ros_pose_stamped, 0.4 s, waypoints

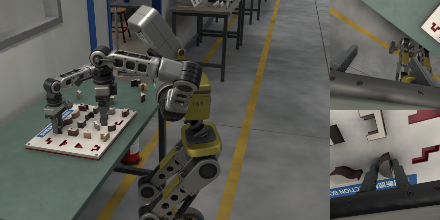R 558 -18 41, 0 -1 -100, 35 94 -1, 32. L 303 385 294, 0 0 -100, 0 -100 0, 110. Base. Camera 185 1669 907, -6 -90 -42, -100 7 -1
right_pose: {position: {x: 0.5579, y: -0.0181, z: 0.0411}, orientation: {x: 0.179, y: 0.984, z: -0.003, w: 0.002}}
right_gripper: {position: 0.0316}
left_pose: {position: {x: 0.3028, y: 0.3848, z: 0.2940}, orientation: {x: -1.000, y: 0.000, z: 0.000, w: 0.000}}
left_gripper: {position: 0.1100}
base: {forward: 0.0000, left: 0.0000, turn_left: 0.000}

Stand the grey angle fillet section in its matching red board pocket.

right_pose: {position: {x: 0.5429, y: -0.0411, z: 0.0780}, orientation: {x: 0.179, y: 0.984, z: -0.003, w: 0.002}}
